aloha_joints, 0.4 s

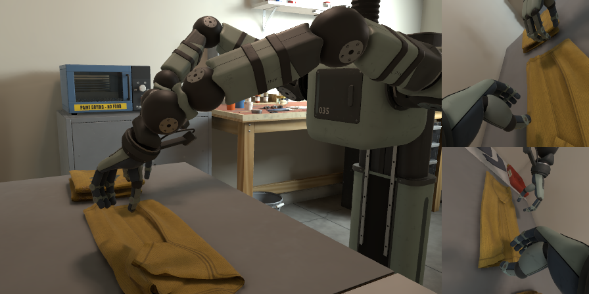R joints 129 34 18 100 -3 -12 -67, 555 -191 73, 6 5 -100, 68 73 8, 34, tips 13 16 104, 18 62 105, 3 63 105, -10 63 102. L joints 109 2 36 56 4 -29 -57, 655 -7 82, 4 -4 -100, -55 83 -5, 34, tips 13 -16 104, 18 -63 105, 3 -63 105, -10 -63 103. Torso joints 668. Base. Camera 818 638 310, -49 -85 -19, -87 50 1
[1.894, 0.043, 0.622, 0.977, 0.062, -0.511, -0.995, 0.43, 0.013, -0.016, 0.104, 0.018, -0.063, 0.105, 0.003, -0.063, 0.105, -0.010, -0.063, 0.103, 2.260, 0.588, 0.311, 1.744, -0.051, -0.205, -1.169, 0.42, 0.013, 0.016, 0.104, 0.018, 0.062, 0.105, 0.003, 0.063, 0.105, -0.010, 0.063, 0.102, 0.668, 0.000, 0.000, 0.000]

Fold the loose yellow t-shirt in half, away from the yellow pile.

[1.853, -0.058, 0.607, 0.831, 0.051, -0.670, -1.023, 0.43, 0.013, -0.016, 0.104, 0.018, -0.063, 0.105, 0.003, -0.063, 0.105, -0.011, -0.063, 0.103, 2.249, 0.552, 0.281, 1.696, -0.093, -0.389, -1.301, 0.43, 0.013, 0.015, 0.105, 0.018, 0.062, 0.105, 0.003, 0.063, 0.105, -0.010, 0.063, 0.102, 0.668, 0.000, 0.000, 0.000]
